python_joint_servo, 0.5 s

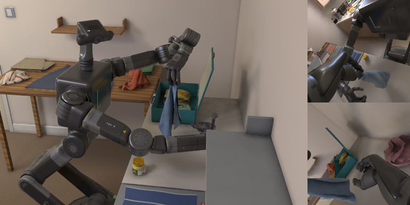R joints 72 8 -55 37 125 -82 7, 543 47 162, -78 60 -18, 63 74 -25, 30, tips 15 24 124, 21 69 125, 4 69 125, -13 70 122, -27 71 109. L joints 105 30 -65 84 129 -100 -52, 414 80 358, 0 0 -100, 52 86 0, 0, tips 11 -43 124, 21 -47 125, 9 -54 127, -13 -47 121, -28 -49 109. Torso joints 243. Base. Camera 644 -1337 951, -20 88 -44, 98 22 0
right.servo_j([1.263, 0.142, -0.964, 0.652, 2.183, -1.438, 0.126])
right.gripper.move(0.030)
right.move_thumb(0.015, 0.024, 0.124)
right.move_index(0.021, 0.069, 0.125)
right.move_middle(0.004, 0.069, 0.125)
right.move_ring(-0.013, 0.070, 0.122)
right.move_little(-0.027, 0.071, 0.109)
left.servo_j([1.829, 0.519, -1.134, 1.460, 2.260, -1.745, -0.900])
left.gripper.move(0.000)
left.move_thumb(0.011, -0.043, 0.124)
left.move_index(0.021, -0.047, 0.125)
left.move_middle(0.009, -0.054, 0.127)
left.move_ring(-0.013, -0.047, 0.121)
left.move_little(-0.028, -0.049, 0.109)
torso.move(0.243)
base.move(0.000, 0.000, 0.000)

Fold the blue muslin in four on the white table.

right.move_thumb(0.015, 0.025, 0.124)
right.move_index(0.021, 0.070, 0.125)
right.move_middle(0.004, 0.070, 0.125)
left.move_thumb(0.021, -0.083, 0.101)
left.move_index(0.018, -0.026, 0.114)
left.move_middle(0.005, -0.038, 0.119)
